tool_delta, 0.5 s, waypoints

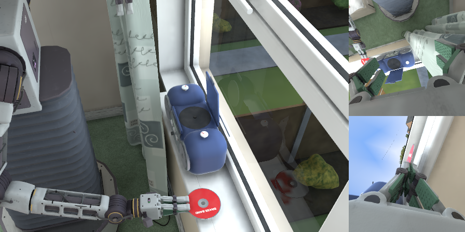R 28 1066 647, 100 -1 7, 1 100 1, 1. L -176 572 1098, 0 100 0, -24 0 97, 112. Camera 1101, 0 70 71, 100 1 0

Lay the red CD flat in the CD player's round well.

R480338500485492499499 L500500500
